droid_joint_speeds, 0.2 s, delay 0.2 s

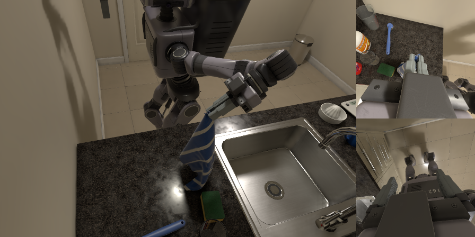R joints 150 -4 -107 57 151 -107 62, 341 23 1274, 0 0 -100, 0 -100 0, 94. L joints 72 134 -39 66 129 -99 -44, 103 684 1247, 75 0 -66, 1 -100 1, 8. Torso joints 350. Camera 346 1049 1677, -24 -63 -74, -96 28 7

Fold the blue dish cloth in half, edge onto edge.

[0.00, 0.00, 0.00, 0.00, 0.00, 0.00, 0.00, 0.00, -0.23, 0.02, 0.25, 0.08, 0.05, 0.08, 0.29, 0.95, 0.000]
